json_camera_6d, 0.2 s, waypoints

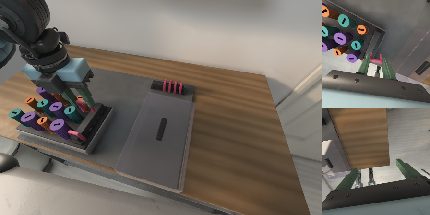R 330 -21 195, 0 62 79, 98 16 -12, 110. L -217 -16 362, 0 61 79, 100 4 -4, 33. Base. Head 11 52. Camera 1223, 0 -62 -79
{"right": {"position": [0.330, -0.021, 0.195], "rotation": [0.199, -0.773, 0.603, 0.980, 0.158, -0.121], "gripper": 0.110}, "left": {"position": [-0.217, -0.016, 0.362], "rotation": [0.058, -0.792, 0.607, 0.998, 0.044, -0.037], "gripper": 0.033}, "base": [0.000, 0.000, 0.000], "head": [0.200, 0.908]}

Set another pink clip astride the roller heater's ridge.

{"right": {"position": [0.331, -0.021, 0.194], "rotation": [0.199, -0.773, 0.603, 0.980, 0.157, -0.122], "gripper": 0.110}, "left": {"position": [-0.249, 0.033, 0.370], "rotation": [0.256, -0.761, 0.596, 0.967, 0.205, -0.153], "gripper": 0.000}, "base": [0.000, 0.000, 0.000], "head": [0.199, 0.908]}
